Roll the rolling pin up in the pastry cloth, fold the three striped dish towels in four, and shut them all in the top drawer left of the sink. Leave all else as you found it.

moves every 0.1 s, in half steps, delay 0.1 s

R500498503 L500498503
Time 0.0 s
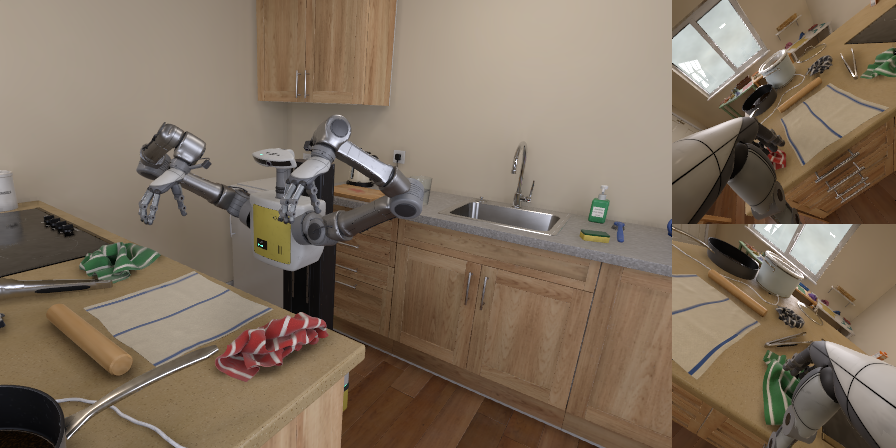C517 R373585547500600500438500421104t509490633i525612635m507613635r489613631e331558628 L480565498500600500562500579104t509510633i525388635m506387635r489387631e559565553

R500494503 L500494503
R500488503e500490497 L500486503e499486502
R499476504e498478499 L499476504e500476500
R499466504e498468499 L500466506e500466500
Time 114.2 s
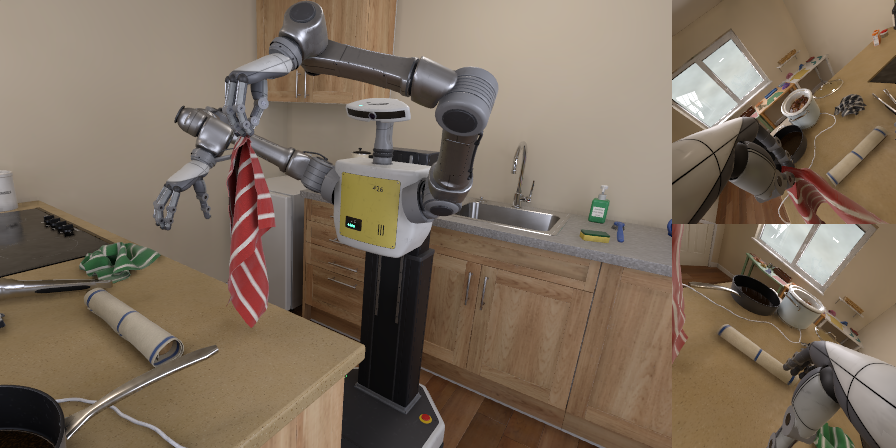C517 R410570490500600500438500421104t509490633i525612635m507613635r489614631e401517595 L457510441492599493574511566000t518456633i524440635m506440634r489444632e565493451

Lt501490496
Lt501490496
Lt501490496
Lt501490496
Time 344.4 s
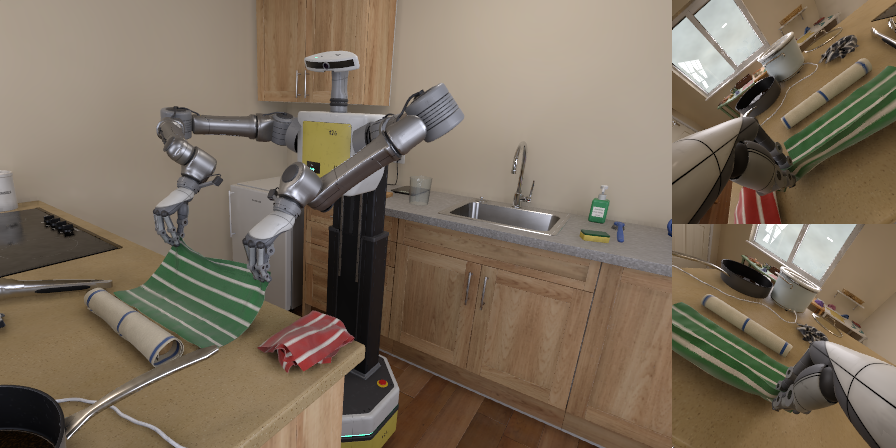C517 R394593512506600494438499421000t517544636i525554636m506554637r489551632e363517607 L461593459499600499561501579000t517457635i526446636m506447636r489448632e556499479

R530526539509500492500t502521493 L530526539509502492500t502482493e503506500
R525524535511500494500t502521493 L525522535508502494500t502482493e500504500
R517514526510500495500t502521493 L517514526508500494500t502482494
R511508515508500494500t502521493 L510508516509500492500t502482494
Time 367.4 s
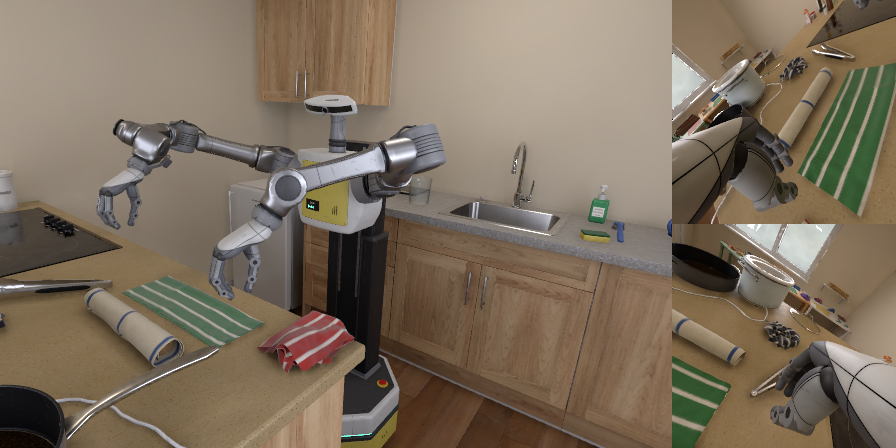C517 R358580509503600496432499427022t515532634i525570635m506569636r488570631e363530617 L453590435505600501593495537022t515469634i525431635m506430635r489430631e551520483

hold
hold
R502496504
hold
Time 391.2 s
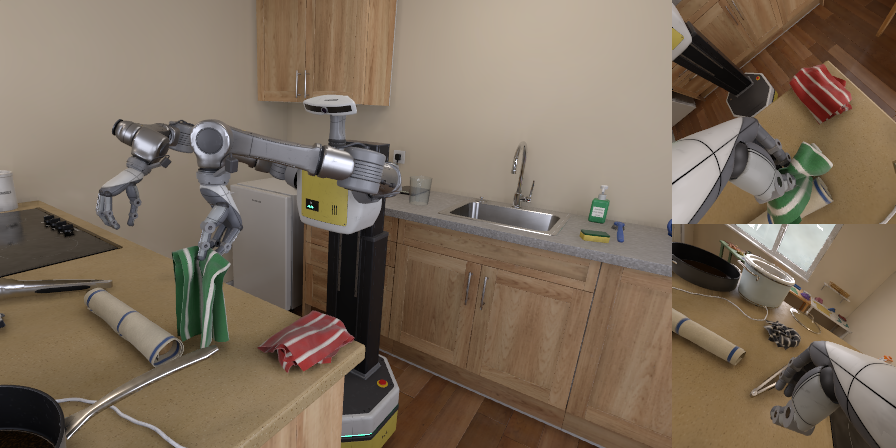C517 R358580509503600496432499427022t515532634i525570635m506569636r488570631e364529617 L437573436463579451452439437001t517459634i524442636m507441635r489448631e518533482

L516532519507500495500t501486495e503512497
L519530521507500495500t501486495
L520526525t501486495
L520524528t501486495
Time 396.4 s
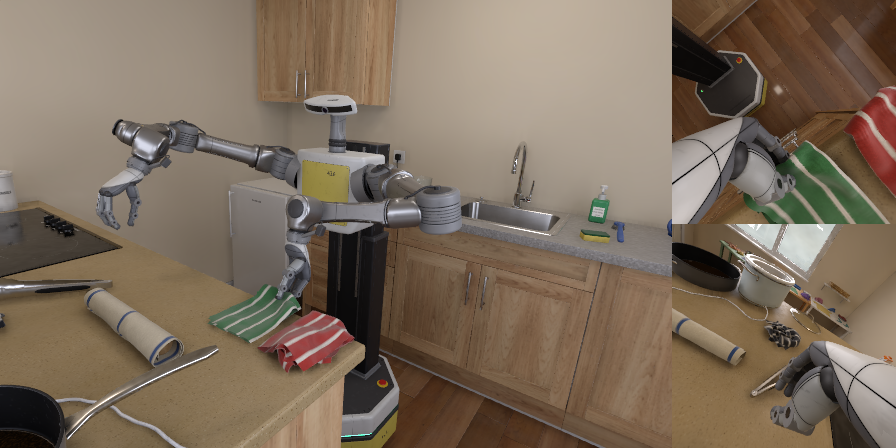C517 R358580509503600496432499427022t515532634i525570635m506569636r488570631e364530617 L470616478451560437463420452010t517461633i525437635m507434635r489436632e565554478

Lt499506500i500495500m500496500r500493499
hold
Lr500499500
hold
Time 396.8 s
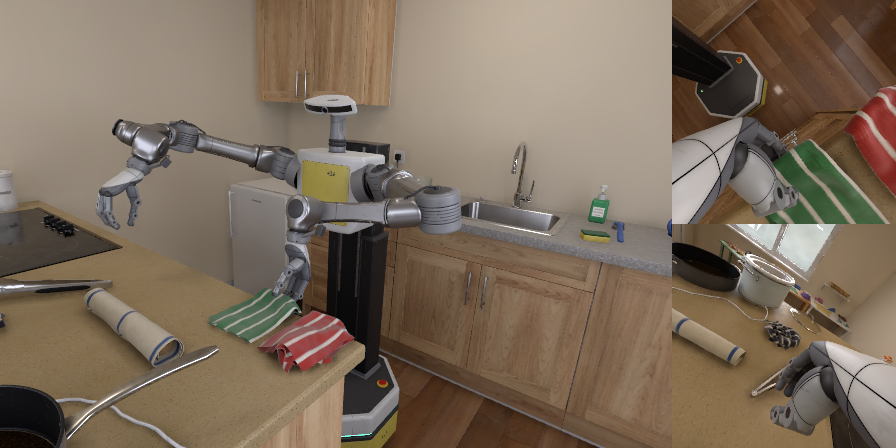C517 R358580509503600496432499427022t515532634i525570635m506569636r488570631e364530617 L470616478451560437463420452034t515474634i525424635m507424635r489423631e565554478

hold
L516498522504500498500
L530496539508500494500
L530496539509500492500
L520494528511500491500
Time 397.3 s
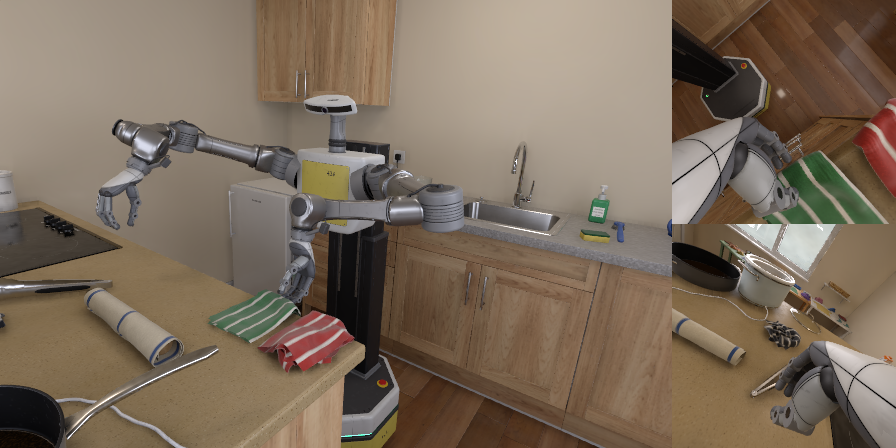C517 R358580509503600496432499427022t515532634i525570635m506569636r488570631e364530617 L474616483453564439461423450034t515474634i525424635m507424635r489423631e566553479

L509484513515500489500
L502468501517500486500
L497448497519500484500
L495432496520498486500e473450501
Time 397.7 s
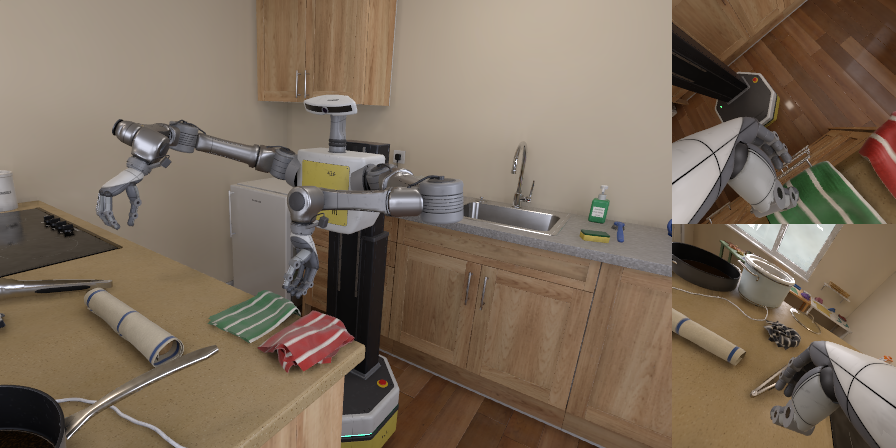C517 R358580509503600496432499427022t515532634i525570635m506569636r488570631e364530617 L476612486459574447454433442034t515474634i525424635m507424635r489424631e566549479

L494436495521490491500e480456501
L490446494520480499500
L487452491519474503500
L485456487519470503500
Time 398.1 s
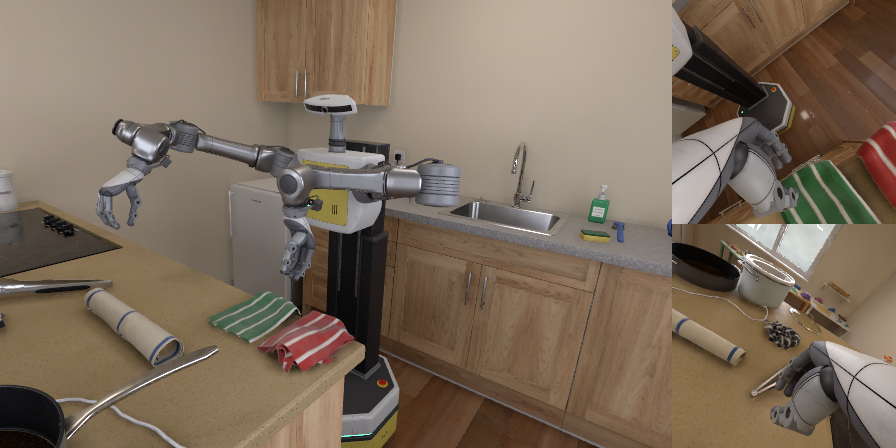C517 R358579509503600496432499427022t515532634i525570635m506569636r488570631e363529617 L474600485467583455458444428034t515474634i525424635m507424635r489424631e563540479

L480458483519470506500
L477460480519470506500
L477462480519470506500
L476464479517470504500
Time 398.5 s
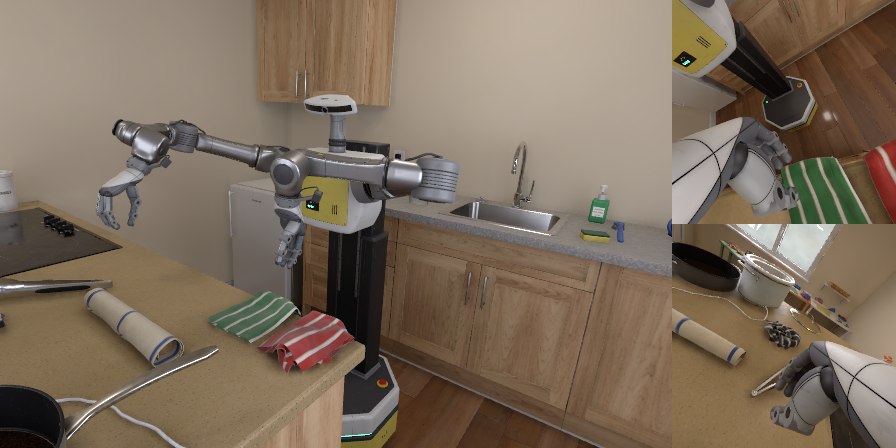C517 R358580509503600496432499427022t515532634i525570635m506569636r488570631e363529617 L470592481474588461478455414034t515474634i525424635m507424635r489424631e561537479

L473466479516470506500
L473468479516470506500
L477470480518470507500
L479472482519470506500
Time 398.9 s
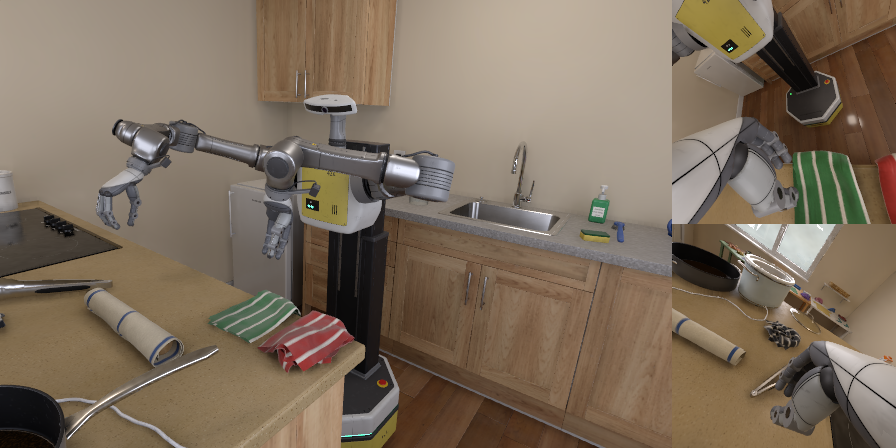C517 R358580509503600496432499427022t515532634i525570635m506569636r488570631e363529617 L465585476478592467500466406034t515474634i525424635m507424635r489424631e558536479

L479476485519470506500e487496500
L481478486516470506500
L485478490514468502500
L487480494514468499500
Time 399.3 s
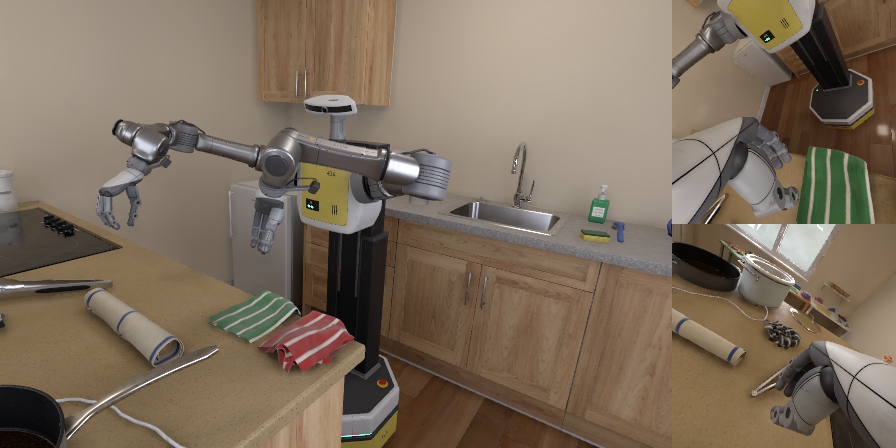C517 R358580509503600496432499427022t515532634i525570635m506569636r488570631e364529617 L460580473482595476523480405034t515474634i525424635m507424635r489424631e556535479

L488482492514468496500
L487484491514468496500
L488484492514468496500
L488484492512468495500
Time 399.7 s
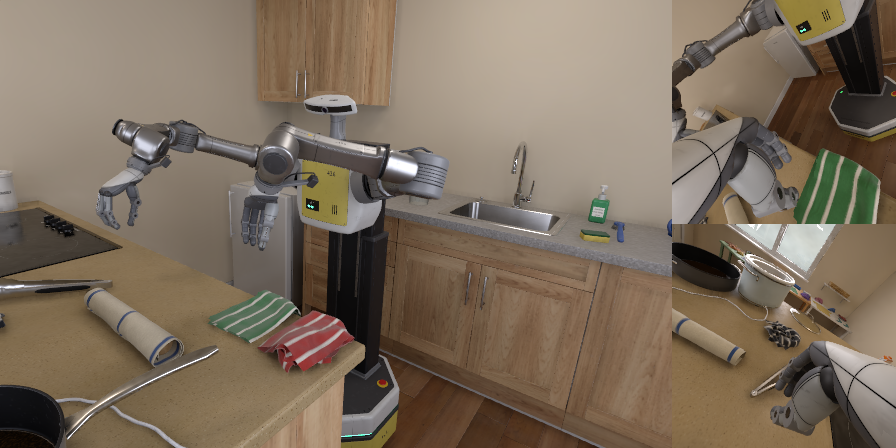C517 R358580509503600496432499427022t515532634i525570635m506569636r488570631e364529617 L458577471490598483545489411034t515474634i525424635m507424635r489424631e554534479

L488484492512468495500
L490486494514468496500e484490500
L490486494514468496500
L492486493515468495500
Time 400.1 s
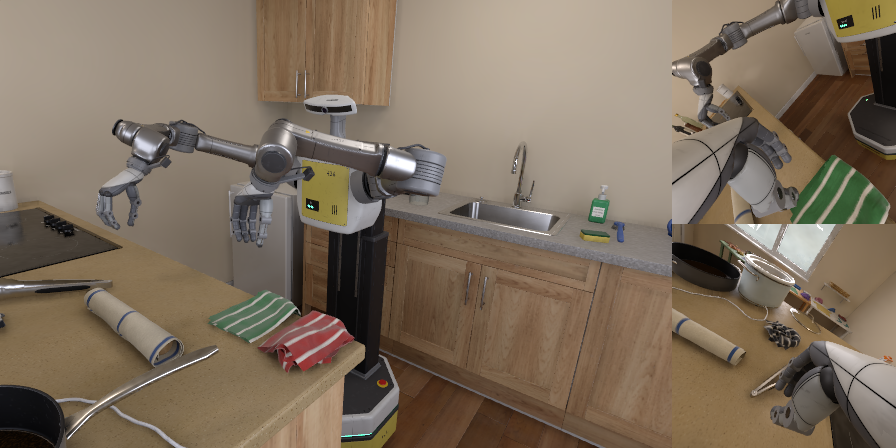C517 R358580509503600496432499427022t515532634i525570635m506569636r488570631e364530617 L455574470497600492564495424034t515474634i525424635m507424635r489424631e552533479

L491488492514468496500
L491490495512468495500
L491488495512468495500
L493488496514468496500
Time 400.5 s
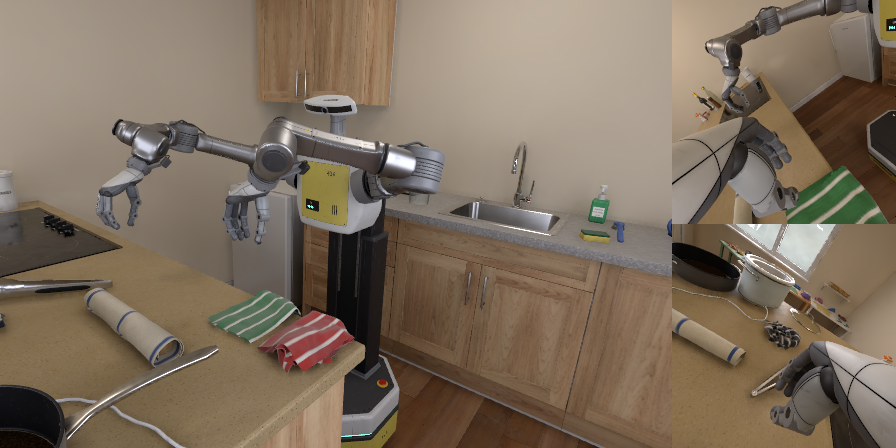C517 R358580509503600496432499427022t515532634i525570635m506569636r488570631e364530617 L453572468503600502581499441034t515474634i525424635m507424635r489424631e552531480

L494488498514468496500
L494488498514468496500e496490502
L494490498512468495500
L494490500514468493500
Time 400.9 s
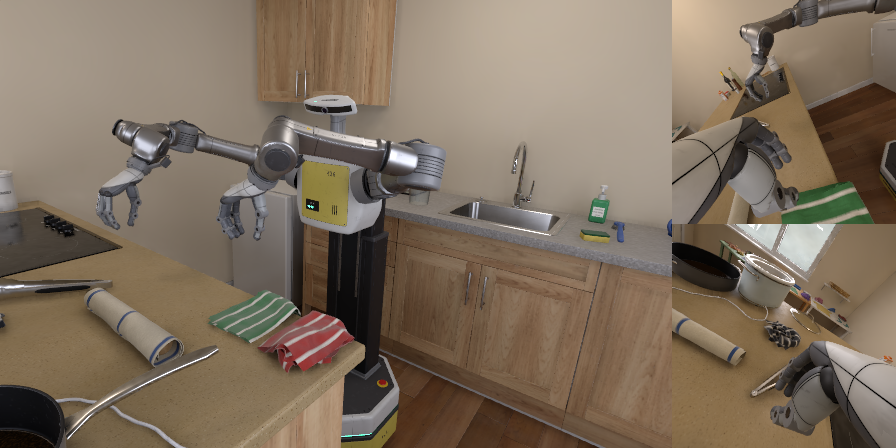C517 R358580509503600496432499427022t515532634i525570635m506569636r488570631e364530617 L451569468504599514593501462034t515474634i525424635m507424635r489424631e552530480

L494490500515468495500
L496488502514468496500
L497488503516468500500
L499488504517470504500
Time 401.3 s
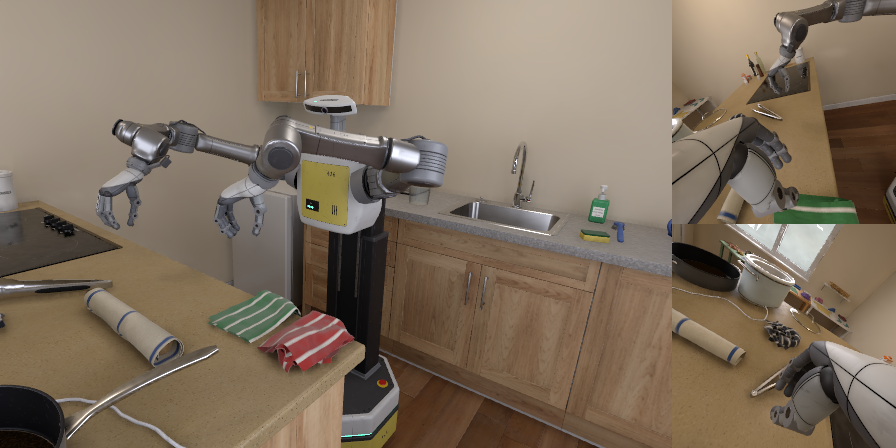C517 R358580509503600496432499427022t515532634i525570635m506569636r488570631e364530617 L450567468504597526599500485034t515474634i525424635m507424635r489424631e554528481

L499490504519472506500
L496492505520472507500e516498503
L496492505520472507500
L496490507520472507500
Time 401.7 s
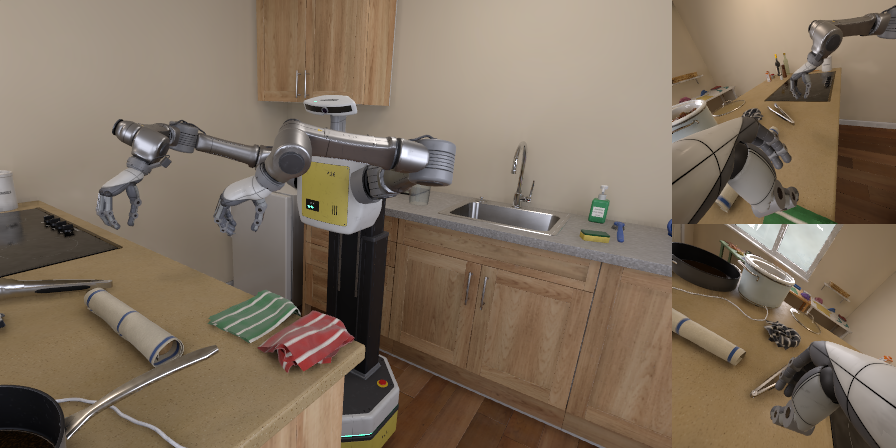C517 R358579509503600496432499427022t515532634i525570635m506569636r488570631e364530617 L449566469493592539600505507034t515474634i525424635m507424635r489424631e558527482

L496490507520470507500
L495490506520470507500
L496492507520472507500
L495492509520472507500
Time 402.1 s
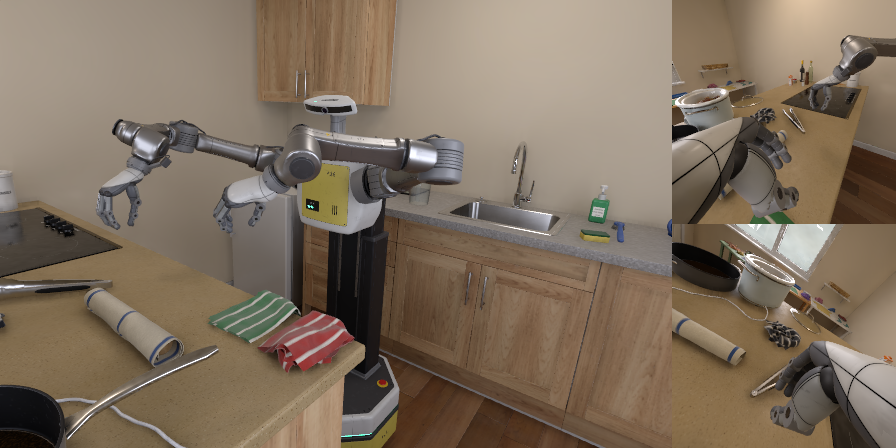C517 R358579509503600496432499427022t515532634i525570635m506569636r488570631e364530617 L447563470479584550595506529034t515474634i525424635m507424635r489424631e564527483

L495492509520472507500
L494492510519472506500
L494492510519470506500e515482510
L494492510519470509500
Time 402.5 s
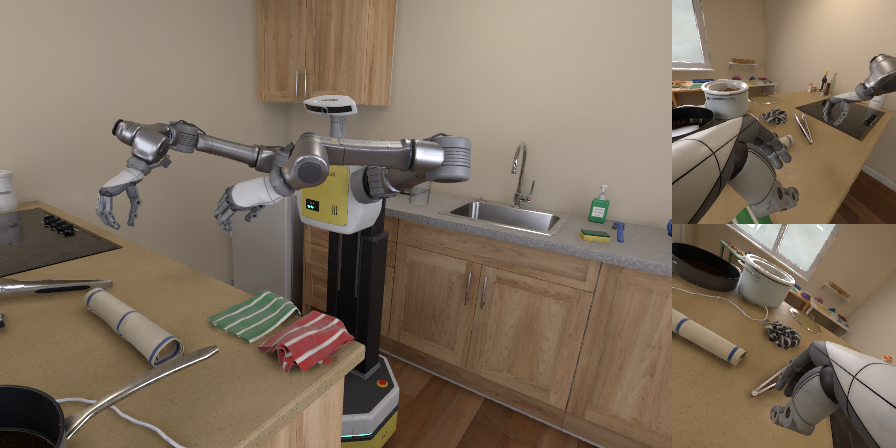C517 R358580509503600496432499427022t515532634i525570635m506569636r488570631e364530617 L445562472464575556587504550034t515474634i525424635m507424635r489424631e569526484

L492492512519470509500
L494494510519474506500
L495496509512484505500
hold
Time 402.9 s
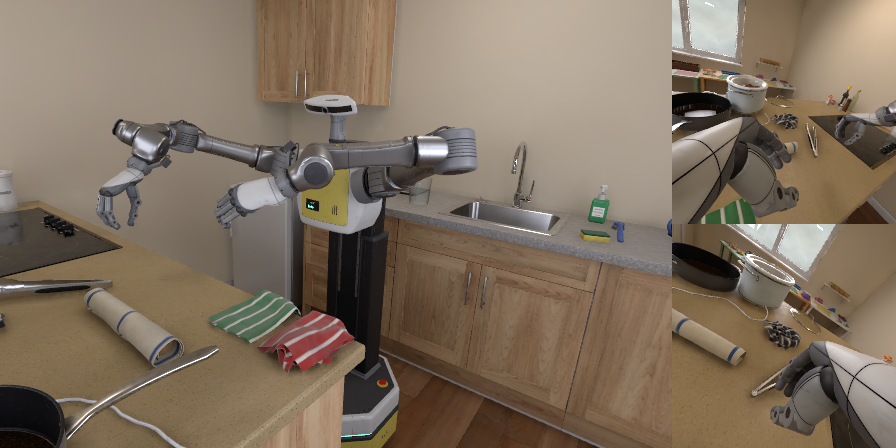C517 R358579509503600496432499427022t515532634i525570635m506569636r488570631e364530617 L443560474450565557575500566034t515474634i525424635m507424635r489424631e572521487

L500498503500498500500
hold
hold
hold
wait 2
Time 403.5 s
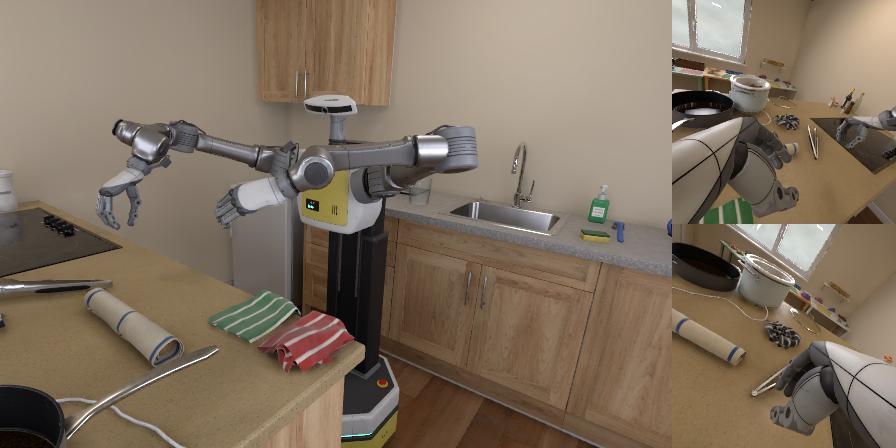C517 R358580509503600496432499427022t515532634i525570635m506569636r488570631e364530617 L442560474448564557574500567034t515474634i525424635m507424635r489424631e573520488

hold
L502498504
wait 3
B502500500
B508500500
L499500502 B517500500
B527500500
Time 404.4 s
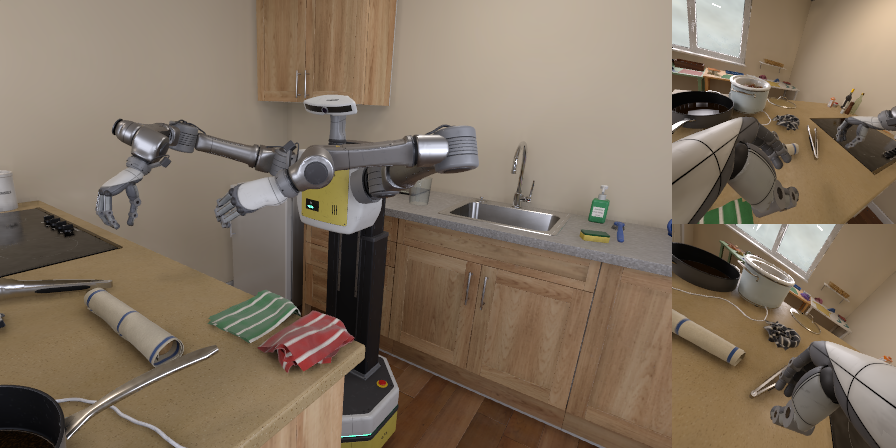C517 R358579508503600496432499427022t515532634i525570635m506569636r488570631e363530616 L442560473448564557574500567034t515474634i525424635m507424635r489424631e572520487

B535500500
B541500500
B545500499
B548500499
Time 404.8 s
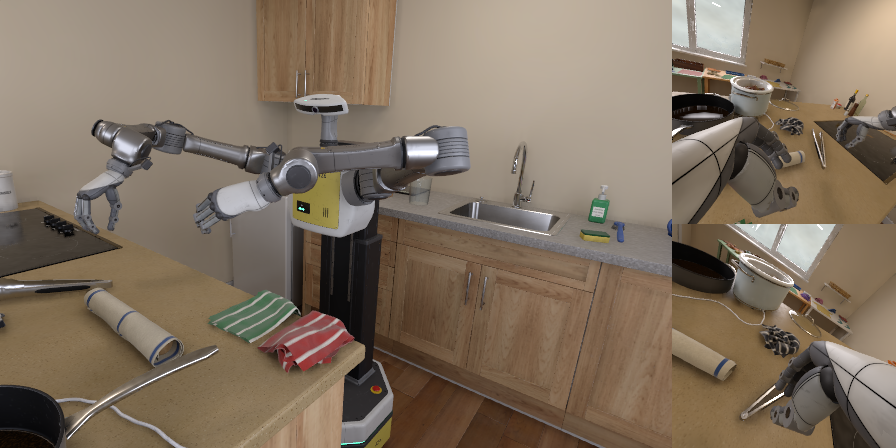C517 R349580496503600496432500427022t515532634i525570635m506569636r488570631e354530604 L433561462449564557574500567034t515474634i525424635m507424635r489424631e563520475

B549500500
B548500500
B546500500
B541500500
